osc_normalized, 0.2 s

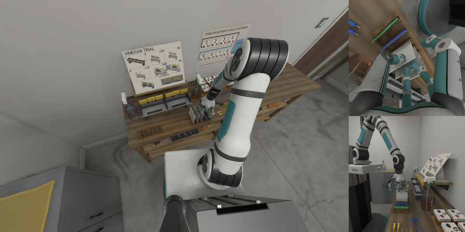R 503 -92 139, -3 12 -99, -24 96 12, 21, tips 0 -18 146, 58 -19 146, 11 15 147, -11 15 146, -59 -19 146. Base. Head -5 58. Camera 11 180 892, 52 -5 -85, -9 -100 0

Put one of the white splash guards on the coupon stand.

[-0.003, 0.001, -0.081, -0.007, -0.005, 0.000, 0.75, 0.000, 0.000, 0.000, 0.000, 0.000, 0.000, 0.000, 0.000, 0.000, 0.000, 0.000, 0.000, 0.000, 0.000, 0.000, 0.000, 0.000, 0.000, 0.000, 0.000]
